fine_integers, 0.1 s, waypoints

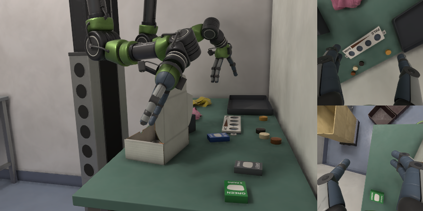R 419 -431 196, -31 -41 -86, -46 85 -24, 96, tips 0 -57 146, 12 56 147, -12 56 147. L 394 288 223, 6 8 -99, 38 92 10, 126, tips 0 75 145, 12 -74 147, -12 -74 147. Base. Camera 799 -1011 374, -50 84 -20, 86 50 -4
41920,-43124,19645,5818,-26230,4783,9609,0,-5717,14561,1151,5637,14660,-1151,5566,14655,39414,28770,22337,6018,30334,1433,12610,0,7519,14543,1151,-7410,14652,-1151,-7409,14652,0,0,0

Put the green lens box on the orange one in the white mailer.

46501,-43881,18559,6088,-25965,4850,9650,0,-5744,14557,1152,5673,14655,-1152,5602,14650,39398,28740,22274,5904,30355,1344,12610,0,7519,14542,1152,-7410,14652,-1152,-7410,14652,-1,1,0
